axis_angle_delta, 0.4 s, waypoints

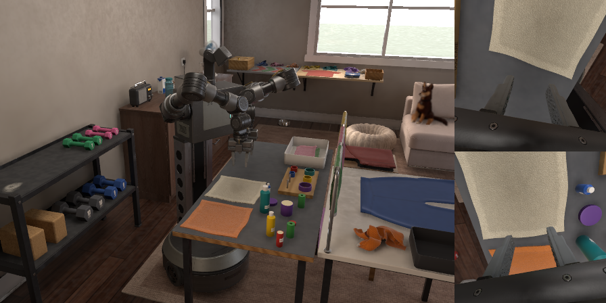R 455 -131 166, 0 0 -100, 79 61 0, 49. L 357 -4 166, -1 0 -100, -79 -62 0, 49. Base. Camera 1741 -1291 906, -71 60 -36, 64 77 1

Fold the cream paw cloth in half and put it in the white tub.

right position: 0.0 0.1 0.0; rotation: -0.99 -0.14 0.01 0.1
left position: 0.0 0.1 0.0; rotation: -0.92 -0.40 0.03 0.1
base: 0.1 0.0 -5.2
